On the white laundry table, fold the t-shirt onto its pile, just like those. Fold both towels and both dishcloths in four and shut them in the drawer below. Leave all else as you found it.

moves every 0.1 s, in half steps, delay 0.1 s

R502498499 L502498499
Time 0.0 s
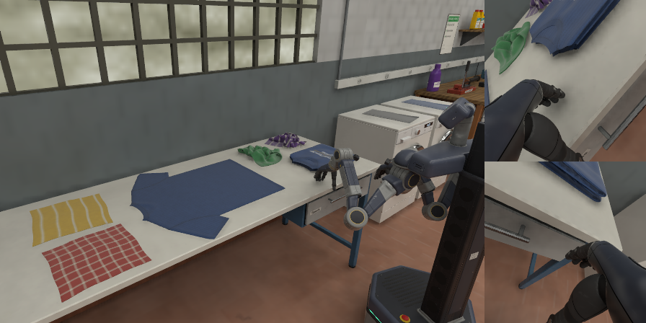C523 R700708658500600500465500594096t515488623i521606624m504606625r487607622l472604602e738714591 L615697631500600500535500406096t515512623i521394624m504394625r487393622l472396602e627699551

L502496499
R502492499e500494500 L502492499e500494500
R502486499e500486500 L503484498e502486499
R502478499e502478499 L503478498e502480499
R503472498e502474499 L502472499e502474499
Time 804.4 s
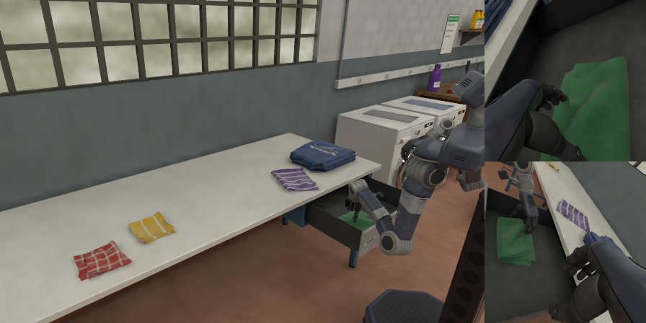C523 R727669647479598499402479494051t514514625i521580626m504580626r487580622l473582609e786683612 L644724601500600500471500404085t515503625i521405626m504401626r487403622l472403606e650696505

L467462485500522500500t500495499i500504500m500505500r500505500
L467462485502522499500t500492499i500506500m500509500r500509500l500509502
L467460485502520499500t500491499i500506500m500505500r500505500l500504500
L471466487500518500500t500497500m500505500r500505500l500503499
L484482493i500501500m500501500r500505500l500502499
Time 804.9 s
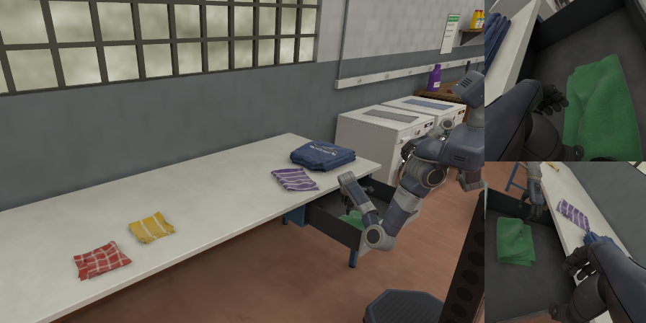C523 R727669647479598499402479494051t514514625i521580626m504580626r487580622l473582609e786683612 L635713597500600501453500412060t515490624i521416625m504415625r487414622l472415610e634690505

L496494498t500492500i500504500m500503500l500502500
Lt500497500i500502500m500503500
Lt500492499i500505500
R492504495500496500500t501501500i500499500m500499500r500499500l500499500 L502502496500502500500t500499500i500503500m500504500r500503500l500503500
R470520490501490497500e506496499 L509508492500504500500t500495500i500503500m500501500
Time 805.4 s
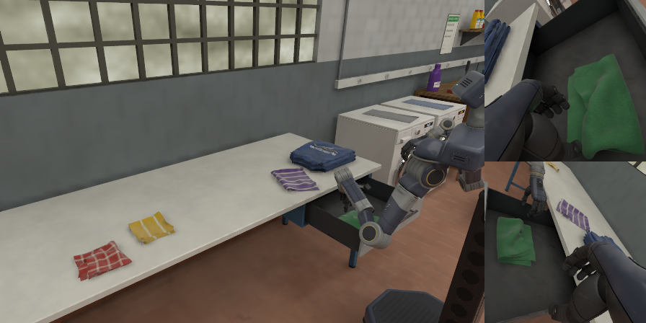C523 R727669647479598499402479494051t514514625i521580626m504580626r487580622l473582609e786683612 L633711596500600500449500414050t515484624i521420625m504419625r487419622l472417609e631688506

R450534484502484496500t500502500r500498500l499498500e516490500 L513514487502506499500t500501500i500501500m500501500r500501500l500501500
R444540480502482496500t500506499i500497499m500498499e516486507 L515514486502506499500t500498500i500502500m500501500r500503500l500503500
R441540480502480496500t500501500i500499500m500499500r500498500l500498500e501492513 L515514486500506500500t500490498i500506499m500504499r500506500l500505500
R441540480502480496500t500507499i500496499m500497499 L515514486500506500500t500497500i500504500m500505500r500505500
R441540480502482496500t500501500i500498500m500497500r500498500l500498500 L515514486500506500500t500497500i500504500m500504500r500505500l500505500
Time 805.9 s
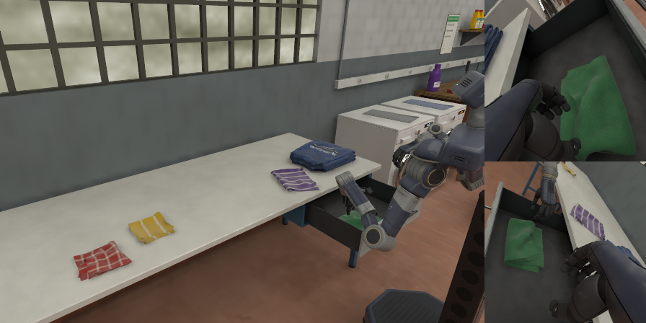C523 R714678644483599497404483479045t515518624i521577625m504578625r487578622l472580609e788681613 L636714594500600501444501417041t515479624i521425625m504422625r487424622l472422609e635690504

R442540482501482495500t500505500i500497500m500499500 L515514486502506499500i500503501m500504501r500504500
R442538482502482496500t500499501i500500501l500498500 L515514486502506499500t500498500i500504500m500504500r500505500l500505500
R444540480502482496500t500502500i500499500m500499500r500498500l500498500 L516514488500506500500t500497500i500504500m500505500
R443540479502482496500t500499500m500499500 L516514488500506500500i500505500m500505500r500505500l500505500
R441538480502482496500t500503500i500498500r500497500l500498500e469494530 L515514486500506500500t500497500m500505500
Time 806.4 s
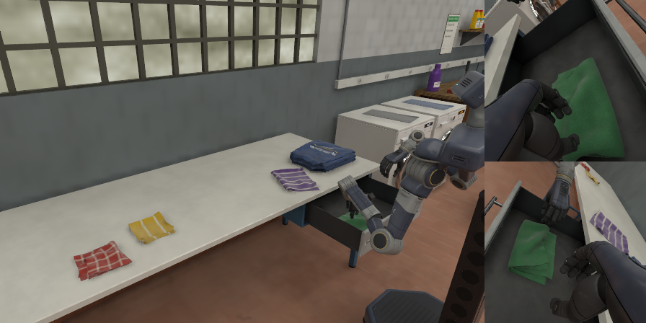C523 R698689639489599496408488462040t515521624i521575626m504576625r487576622l473577609e780682619 L640719590501600501440502420030t515476624i521431625m504429625r487431622l472429609e641693501

R444538480502482496500t500508499i500496500m500499500r500497500l500497500e471492529 L513512487500504500500t500497500i500503500m500505500r500503500l500503500
R454538481502486496500t500501500i500497500m500496500 L510512489t500497500i500502500
R460536480502490496500t500504499i500497500m500498500r500497500l500497500 L505510492t500497500i500502500m500503500r500502500l500502500
R461536479503492498500t500498500i500499500r500499500l500499500 L501510495t500496499i500503499
R461536479505492497500t500499500r500497500l500498500 L501512495t500491498i500506498m500503499r500502500l500502500
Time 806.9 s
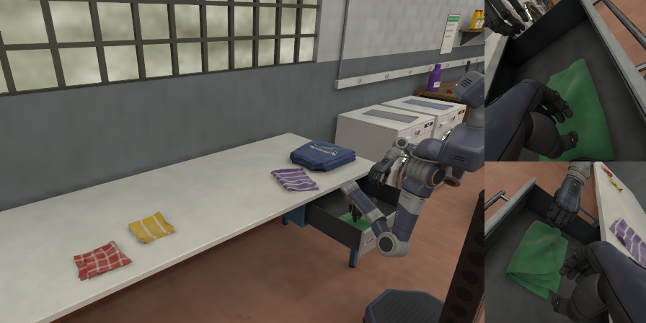C523 R684700634494600496414493449032t515525624i521571625m504573625r487572622l473574609e772682625 L643722588501600502437502422020t515471624i521436626m504436625r487436622l472433609e646694500

R461536479503492498500t500505499i500497499m500498499 L501512495t500498500i500501500m500501500
R461536479503492498500t500501500i500497500m500495500r500497500l500497500 L501510495t500498500i500501500m500501500r500501500l500502500
R461536479502492496500 L501510495500502500500t500505501i500497501r500501500
R461536479502490496500t500500501i500498501m500496501r500498500l500497500 L503510493t500500501i499500500r500502500
R462536481503490498500i500499500m500501500 L504510495t501493498i500503499m500502499
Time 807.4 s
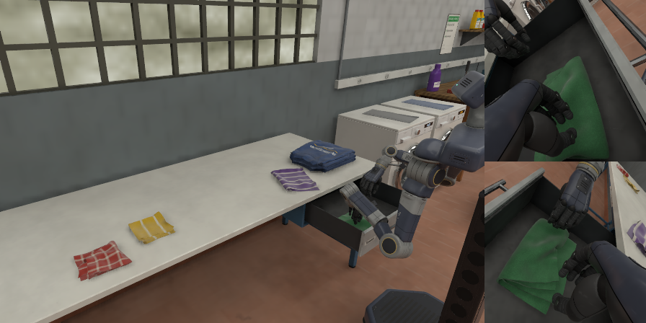C523 R673711628498600498419498442026t515527624i521568625m504569625r487568622l473570609e763682627 L643725587501600502437502422014t515467623i521439625m504438625r487438622l472436609e649695499

R462536481503492498500t501509498i500495498m500498499r500498500l500498500 L502510496t500497500i500502500m500502500l501502500
R461536479503492498500t500502500i500498500m500497500 L501510495t500496499i500502500r500501500e501498495
R464536480503492498500t500506499i500496500m500497500l500499500 L501510495t499505502i500498501m500499501l500501500
R474532481t499496501i500502501m500500501 L500510496t500499500i500501500m500501500
R481528484t500497501i500501500m500499500 L502512496t499503501i500499500
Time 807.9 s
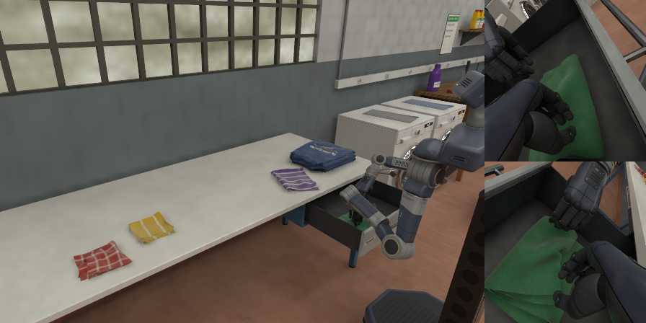C523 R662722623502600501424502435018t515532624i521564625m504566625r487566622l473568609e753682629 L643728586501600502437502422009t516464623i521441625m504440625r487440622l473438609e650695497

R486528485e489502497 L502510499t500497499i500501499
R484530486 L502510499t500501500i500499500
R483528484 L502510499t500498499i500501500
R487524487 L502508499t501494499i500503500m500501500
R493514492 L502504499t501489497i500505499m500502499
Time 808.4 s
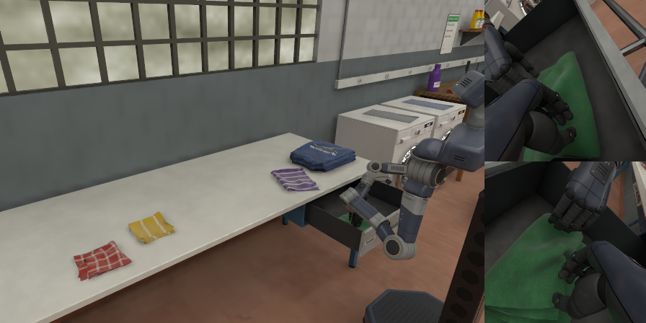C523 R657730619501600501424502435021t515529624i521565625m504565625r487566622l473568609e750683628 L644732586501600502437502423009t515465624i521440625m504441625r487440622l472438609e652695497

Lt501492498
Lt499507502i500497501m500499501
hold
hold
hold
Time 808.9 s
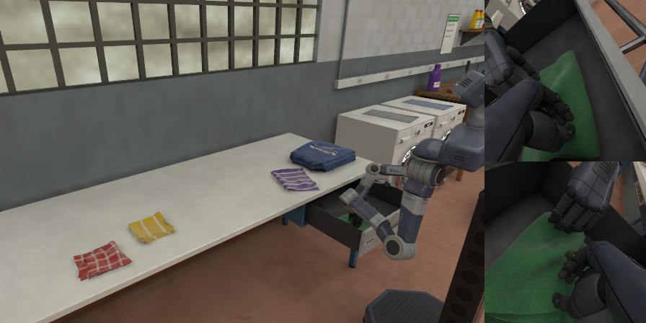C523 R656732618501600501424502435021t515529624i521565625m504565625r487566622l473568609e749683627 L644732586501600502437502423007t515463624i521441625m504441625r487440622l472438609e652695497

hold
hold
R502506499 L502506499
R502512499 L502514499
R502516499 L502516499
R502516499 L502516499
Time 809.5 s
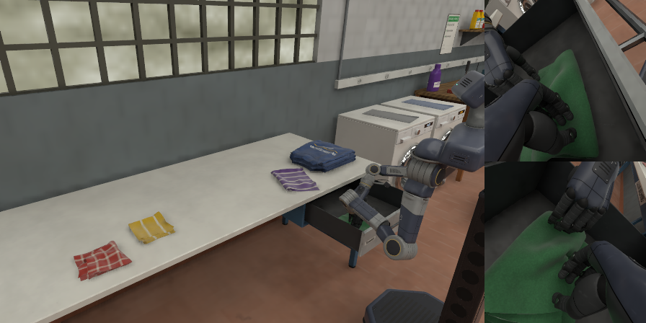C523 R656733618501600501424502435021t515529624i521565625m504565625r487566622l473568609e749683627 L644734586501600501437502423010t515466624i521441625m504441626r487440622l472438609e652695497

R502514499 L502516499
R500514500 L502516499
R500514500 L502516499
R502514499 L502516499
hold
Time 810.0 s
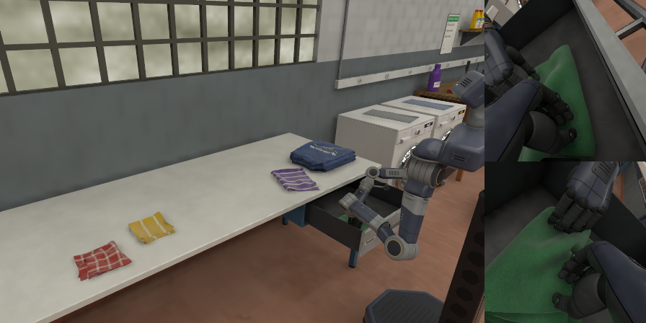C523 R656738618501600501424502435021t515529624i521565625m504565625r487566622l473568609e749684626 L644739586501600502437502422010t515466624i521441625m504441626r487440622l472438609e653695497

R502504499 L502506499m499499500
Lm499498500
Rt500501500
Ri501500501m499500501
Lm500498501
R502500499t499500500 L500508500t501500500i501498501
R503500505500504500500
R505502511500510500500i500501500 L502506499m500497501r500499500
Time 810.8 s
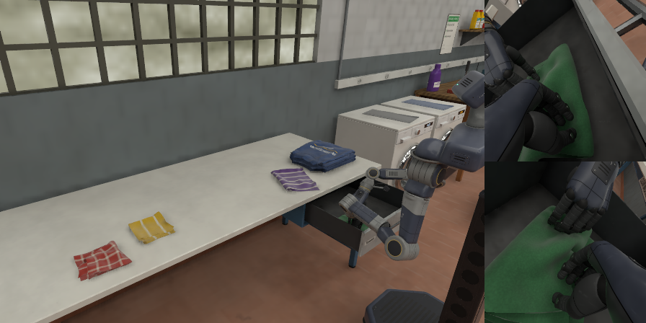C523 R656738618501600501424502435020t515529625i521564626m504565626r487566622l473568609e749685625 L644739586501600502437502423010t515466624i521441625m504441625r487440622l472438609e653695497

R506502513500512500500 Lt501499500
R506502513500514500500
R507502515500514500500 Lm500497502
R507502515500512500500m500500499
R505502516502512499500t500499500i499500499
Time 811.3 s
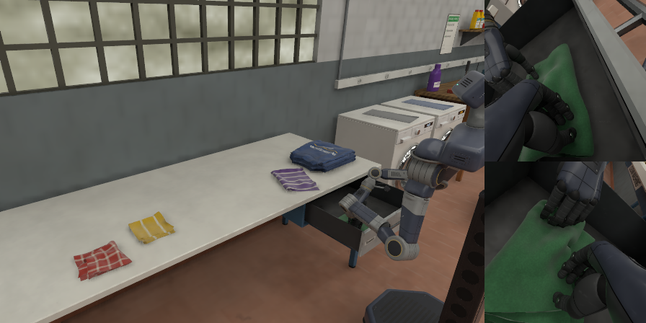C523 R657738621501600501417501444020t515530624i521565626m503565626r487566622l473568609e751686623 L644739586501600502437502422010t515466624i521441626m504440625r487439621l472438609e653695497

R505502516502512499500m501500499 Li500498500
R505502511500508500500t500498500i499499499 Lm500498501r500501500
Ri500499500m501499500 Lt501501501
R502502503502502499500t500498500i500501500m500501500r500497500l500497500
Rt500503500i500499500m500499500r500496500l500496500
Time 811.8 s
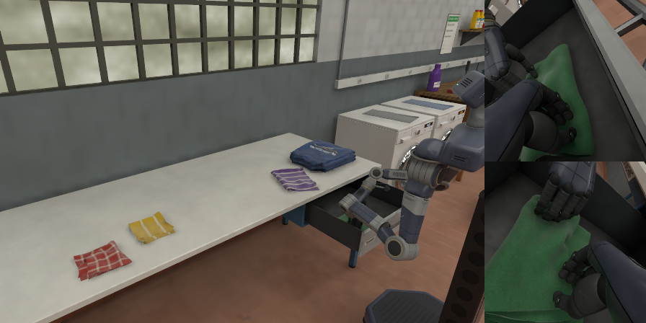C523 R658738624501600500413501450020t515531624i521566625m505566625r487566622l473568609e753687622 L644739586501600502437502422010t515465624i521440625m504440625r487440622l472438609e653695497

Rt500508498i500496499m500498499 Li500499501
Rt501510498i500495499m500497499
R504502507500506500500t500507498r500499500l500499500 Lm500499501
R506502510500510500500t500502500r500499500l500499500e510500501 Li500499500
R507500512500512500500t500498501i500499500r500498500l500498500 Lt501502500
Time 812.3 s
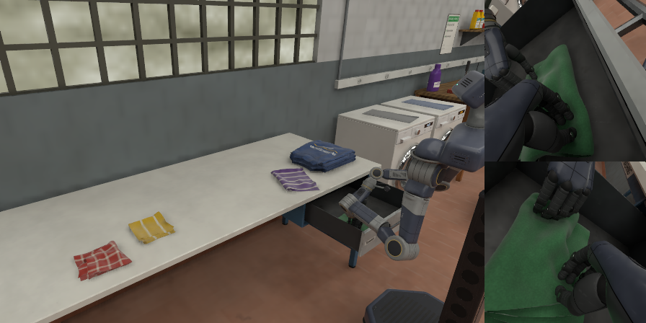C523 R658739624501600501412501453009t516539622i521562624m505564624r487562622l473563609e753687622 L644739586501600502437502423010t515465625i521440626m504440625r487440622l472438609e653695497

R508500514502512499500t499496501i500501500m500499500 Li500499500m499499501
R508502514502512499500t499495502
R507502512500512500500i500501501m499500501
R508502514500512500500t499495501
R508502514500510500500r500499500l500499500 Lm500498500
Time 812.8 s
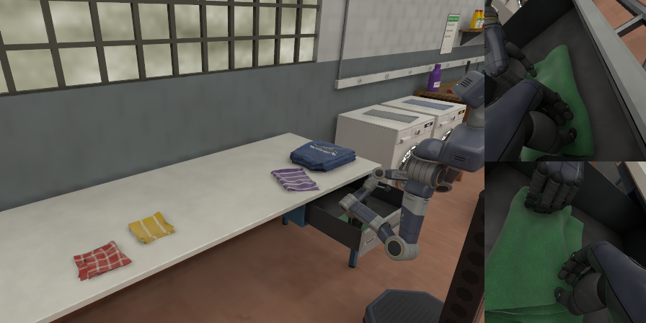C523 R660739627501600500407501462012t516537623i521564625m504564625r487560622l473562609e756688620 L644739586501600502437502423010t515466624i521440625m504441626r487440622l472438609e653696497

R505502509502506499500t499497501m500498500r500498500
R503502505502504499500
hold
Rl500499500
Ri500499500
R502496503 Li500500501
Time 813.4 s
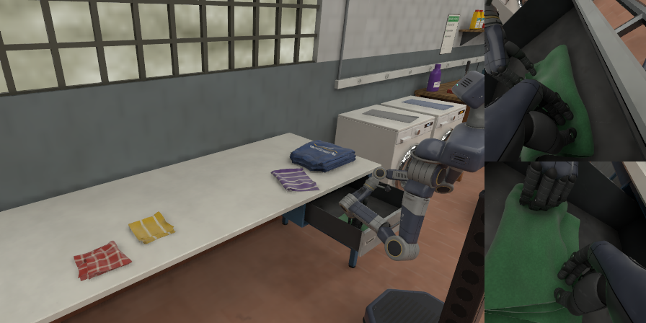C523 R660739628501600500406501466013t516536624i521564625m504563625r487558622l473560609e757689619 L644739586501600502437502423011t515466624i521440625m504440625r487440622l472438609e653696497

R502490503 Lm500499501
R502488503r500499500l499499500
R501486502m500499500 Li501500499m501499501
R502484499i500499500 Li501499499
R501484497 Lm500498501
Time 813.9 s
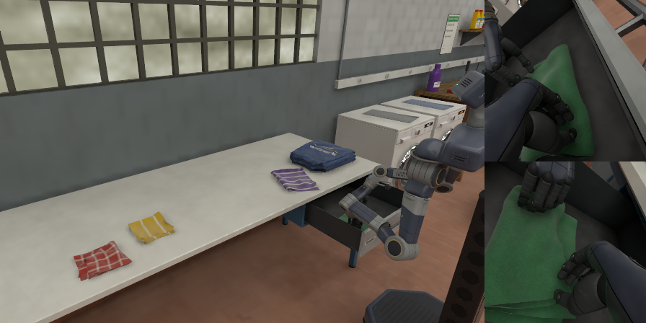C523 R660736629502600501406502466014t515534624i521563625m504562625r487557622l472559609e757688620 L644739586501600502437502423010t515466624i521441625m504441625r487440621l472438609e653696497

R499484498t500495500i500502500m500503500r500508500l500508500 Li500499500
R500484500500498500500
R508476505500494500500
R514466508500492500500 Li500499501
R517462508498490501500
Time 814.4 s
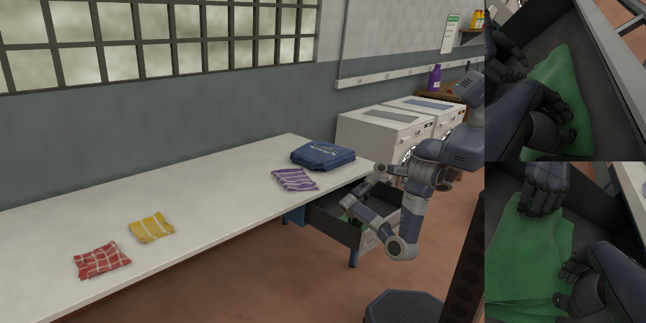C523 R661730629501600501407502464021t515529624i521565626m504565625r487565622l472567609e757687622 L644739586501600502437502422010t515466624i521441625m504441625r487440621l472438609e653696497

R517464508498490501500 Lr500500501
R516464511501490502500
R516464511500490500500
R515462510498490501500
R514464508498490501500e506482522
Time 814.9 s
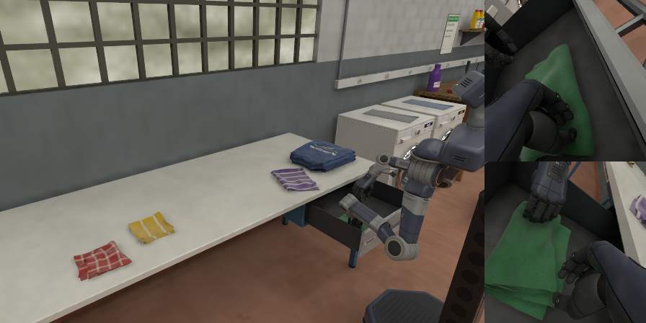C523 R666720632500600500411500455021t515529624i521565626m504565625r487565622l472567609e759684625 L644739586501600502437502422010t515466624i521441625m504441625r487440622l472438609e653696497

R510478505 Lr500499499
hold
Li499499500
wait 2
Lt500502501
L501504497
L501496497i501499501
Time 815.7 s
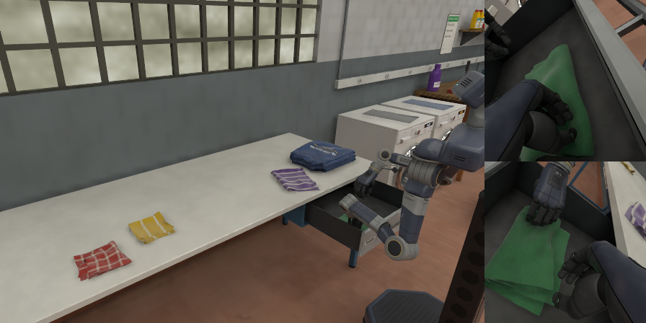C523 R667716633500600500412500452021t515529624i521565626m504565625r487565622l472567609e760682628 L644739586501600502437502423010t515466625i520441625m504440625r488440621l472438609e653696497

L499490498
L499486498
L501484497t500501500
L501482497i500500499
L502482499t500499499m500501499
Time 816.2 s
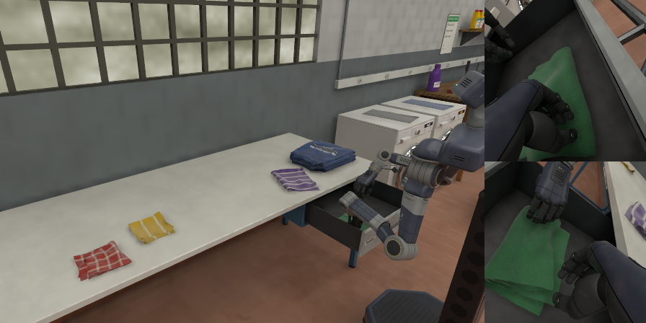C523 R667716633500600500412500452021t515529624i521565626m504565625r487565622l472567609e760682628 L644736586501600501437502422013t515467625i521440626m504439626r488440621l472438609e652695497

L502482499
L494482506501502502500l500499500
L485480521505508504500t500501500
L479478531506512506500i500499500m500499500r500499500l500498500
L477478535504512507500
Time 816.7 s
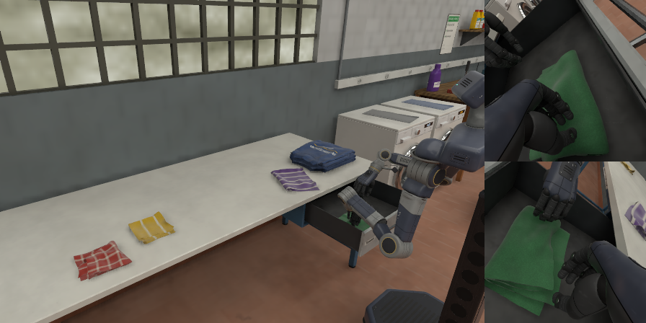C523 R667716633500600500412500452021t515529624i521565626m504565625r487565622l472567609e760682628 L641730589499600504434502425012t515467624i521440625m504440625r488440621l472437609e649695499

L474478534505512509500t500502500i500498500m500498500r500498500
L476476533507512508500
L477476535507512508500t500502500i500498500m500498500r500498500l500499500
L477476535507512508500
L477476535507512508500t500502500i500498500m500498500r500498500l500498500
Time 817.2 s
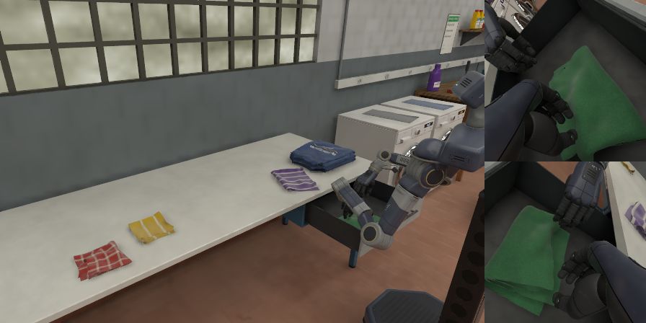C523 R667716633500600500412500452021t515529624i521565626m504565625r487565622l472567609e760682628 L634724599493599509425500434017t515469624i521437625m504437625r487437621l472435609e633689506

L476478533507512508500t500501500
L476478533507514508500t500502500l500498500
L477476535507514508500t500501500m500499500r500499500
L483482527506508506500
L493492511
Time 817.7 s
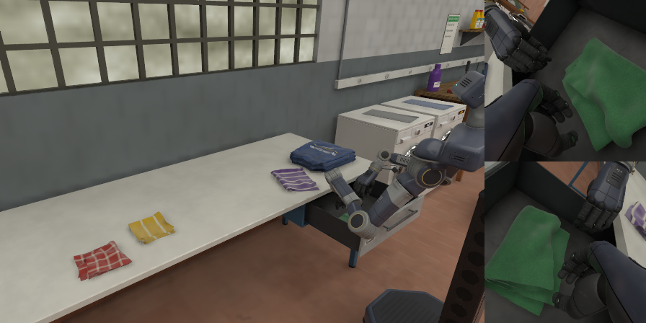C523 R667716633500600500412500452021t515529624i521565626m504565625r487565622l472567609e760682628 L627718610487598516418498443020t515471624i521436625m504436625r487435621l472433609e622683515

hold
L501498497
L501498497500502500500
hold
L502500499500500500500
R511490503501502502500t500499500i500501500m500501500r500501500l500501500 L510504497500498500500t500506500i500494500m500495500r500495500l500495500
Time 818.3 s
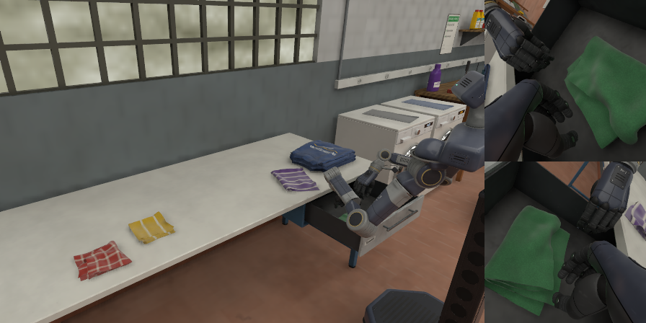C523 R667716633500600500412500452021t515529624i521565626m504565625r487565622l472567609e760682628 L627717610487598517417499444020t515471624i521436625m504435625r487435621l472433609e621682516

R530474507499506503500 L523510491499496498500
R544464511499508503500t500498500i500502500m500502500r500502500l500502500 L532512487496496498500t500508500i500492500m500493500r500493500l500492500
R547460511499510503500 L535514488495494496500t500507500i500493500m500493500r500493500l501493500
R545460512498510504500t500497500i500502500m500502500r500503500l500502500 L536514490495494496500t500507500i500493500m500493500r500493500l501493500
R544462511498510504500t500498500l500502500 L533514489496494498500t500508500i500492500m500492500r500492500l500492500
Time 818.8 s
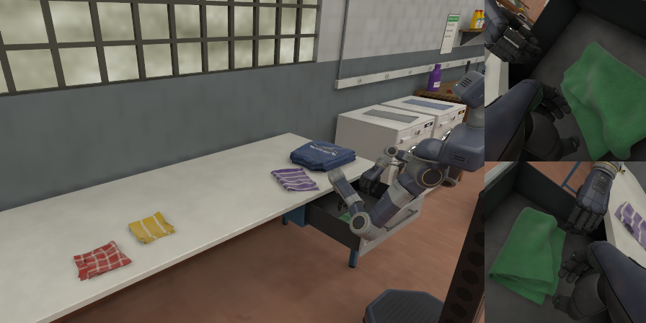C523 R675709636498600500410498457024t515527624i521567626m504567625r487567622l472569609e767683625 L633720608489598514419499441037t515479624i521427625m504427625r487427621l472424609e625685515

R544462511499510503500t500498500i500502500m500502500r500502500l500502500 L533514489498496497500m500494500r500494500e515510491
R544462511499508503500l500502500 L533516489497496495500t500509500i500491500m500491500r500491500l500493500
R544462511497508502500t500498500i500502500m500502500r500502500l500502500 L533514489495494496500t500506500i500495500m500494500r500494500l500495500
R545460512497510502500 L535514488496494498500t501510500i500490500m500490500r500490500l500491498
R545460512499510503500t500497500i500502500m500502500r500502500l500502500e527492495 L534516486496496498500t501505500i500495500m500495500r500495500l501498500
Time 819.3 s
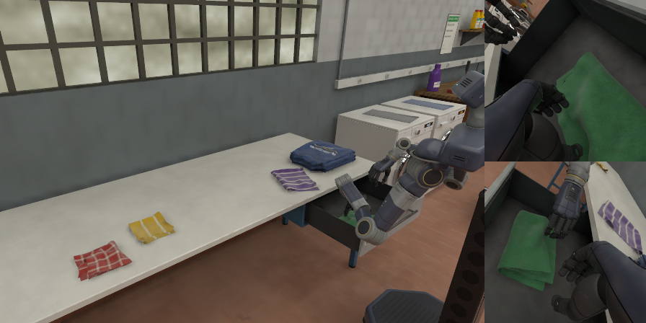C523 R687699639494600498406494466029t515525624i521569626m504569625r487570622l472572609e774684621 L642724606492599510422500437060t514491624i521415625m504415625r487415621l472413609e630688512

R544462511499510503500e527492495 L532514487498496497500t500511500i500489500m500489500r500490500l500493497
R544462511498508504500t500498500i500502500m500502500r500502500l500502500 L533514489497494495500t500506500i500495500m500495500r500495500
R544460511498508504500 L533514489495494496500t500511500i500489500m500489500r500491500l499490495
R544464511499510503500t500497500i500503500m500503500r500503500l500503500 L527516491r500492500
R542470507499510503500 L512516493l499492496
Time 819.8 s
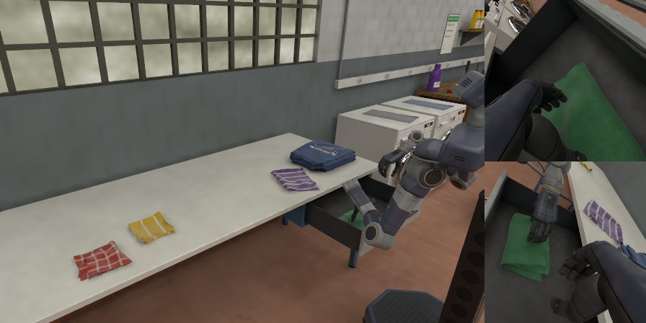C523 R699688643490599498404490475035t515522624i521572626m504572625r487573622l472574609e781682618 L651729602495600506425500433086t515504625i521402626m504403625r487403622l473406607e637692510

R541472506499508505500t500497500i500503500m500503500r500503500l500503500 L504518495
R539472507499508505500 L501518497t500501500
R539472507499510505500t501497500i500503500m500503500r500503500l500503500 L502516496
R539474507498510504500 L502516496
R539474507498508504500t500497500i500503500m500503500r500503500l500503500 L502518496
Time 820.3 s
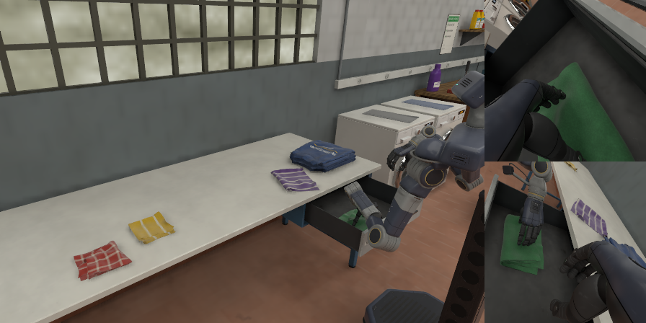C523 R710680645485599498403485484043t515518624i521576626m504576625r487576622l473578609e786682614 L653734602495600505426500433096t515509624i521397625m504398625r487397622l473401605e641694509

R542472507500508504500e523490491 L501518497
R542472507500508504500t500497500i500503500m500503500r500503500l500503500 L501516497
R539472507499508505500 L502516496
R530480503498508504500 L502514496
R514490501
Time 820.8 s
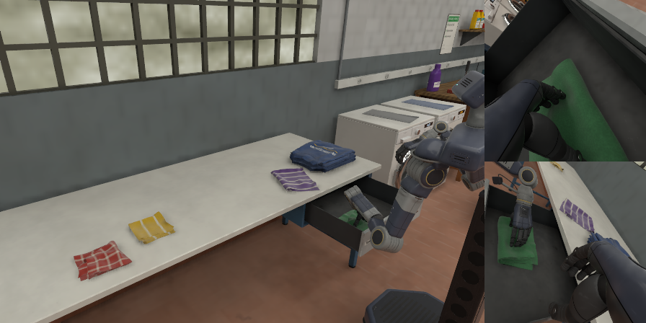C523 R721673647480598498402480492051t515514624i522580626m504580625r487581622l473583609e791681611 L654739601495600505426500433096t515509624i521397625m504397625r487397622l473401605e643695508

hold
hold
Li500501500m501500500
Lt502499500
hold
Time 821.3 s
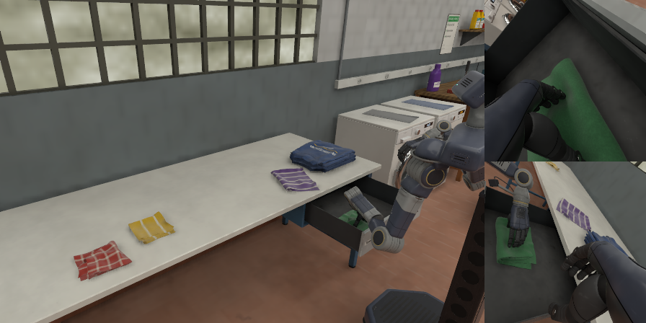C523 R723672648479598498402479494051t515514624i522580626m504580625r487581622l473583609e791681611 L654739601495600506426500433096t514509624i521397625m504397625r487397622l473401605e644695508

R499498498
hold
hold
L493504504i499501501
L487504513501500502500m501499501
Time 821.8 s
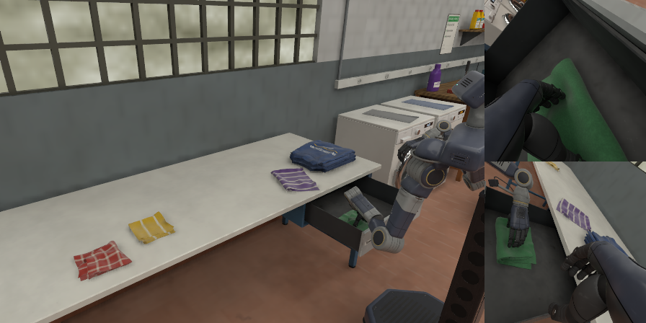C523 R723671648479598498402479494051t515514624i522580626m504580625r487581622l473583609e792680611 L654739601495600506426500433096t515510623i521397625m504397625r487397622l472401605e644695508

L482504516503500505500t501498501i499502501
L480504517503500505500t500498501
L478504518504500502500
L480504517504500502500t499498500
L482504516503500505500t498498500m499500500
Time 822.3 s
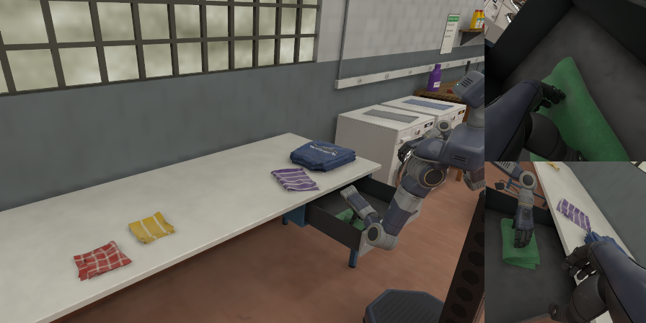C523 R723671648479598498402479494051t515514624i522580626m504580625r487581622l473583609e792680611 L649739606493599509425501434096t517509624i521397625m505397626r487397622l472401605e639693511

L480504517503498505500
L481502519506500506500t498499500
L478502518509500506500
L478504518510500508500i500502501
L480504517510500508500m500500499
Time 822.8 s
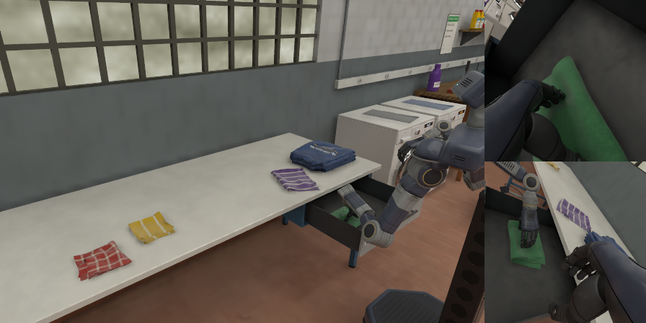C523 R723671648479598498402479494051t515514624i522580626m504580625r487581622l473583609e792680611 L644739611488598514426501433096t515508624i521397625m504397626r487397622l472401605e636692513

L480502517510500508500t500498500
L479502520508500509500t500497500m500500499e489494505
L481504519508500509500t500497500e487494506
L480504517510500508500
L480502517510500508500m500500501
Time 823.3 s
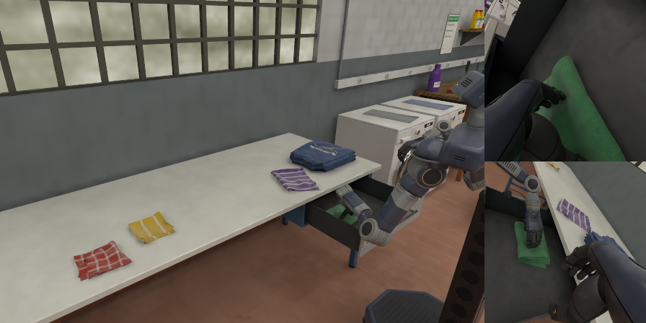C523 R723671648479598498402479494051t515514624i522580626m504580625r487581622l473583609e792680611 L639739617481596522425501434093t515506624i521399626m504397625r487397622l472400605e634691514

L482502516510500508500i501500500
L482504516510500508500t501499501i501499500
L483504518509500506500
L483504518509500506500
L482504516510500508500
